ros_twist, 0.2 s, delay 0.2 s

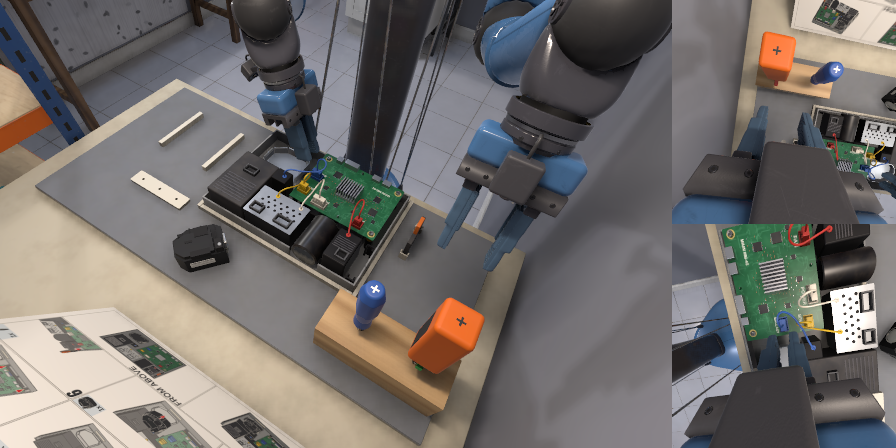R 461 -17 119, 7 34 -94, 98 -18 0, 15. L 639 251 246, 40 -4 -92, -17 -98 -3, 41. Camera 888 158 564, -55 -13 -82, -35 93 9

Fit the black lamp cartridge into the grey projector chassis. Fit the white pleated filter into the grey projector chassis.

right_twist: {linear: {x: 0.143, y: -0.099, z: 0.020}, angular: {x: -0.13, y: -0.19, z: -0.58}}
right_gripper: {position: 0.055}
left_twist: {linear: {x: -0.191, y: -0.038, z: -0.127}, angular: {x: -0.02, y: 0.08, z: 0.01}}
left_gripper: {position: 0.035}
